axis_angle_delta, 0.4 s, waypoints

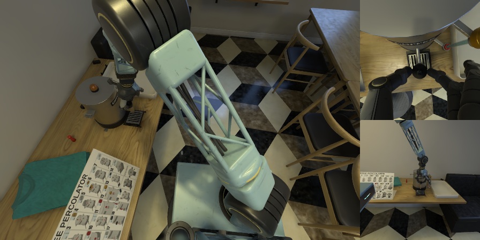R 534 554 181, 6 24 -97, 97 -24 0, 36, tips 0 -32 176, 30 110 168, 0 28 178, -30 112 166. Base. Camera 7 210 925, 50 4 -86, 8 -100 0

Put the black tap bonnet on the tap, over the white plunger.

position: 0.0 0.0 -2.1; rotation: 0.00 0.00 -1.00 4.0; gripper: 2.1; thumb: 0.0 0.3 -0.1; index: 0.0 -0.1 0.0; middle: 0.0 -0.4 -0.1; ring: 0.0 -0.2 0.1
base: 0.0 0.0 0.0
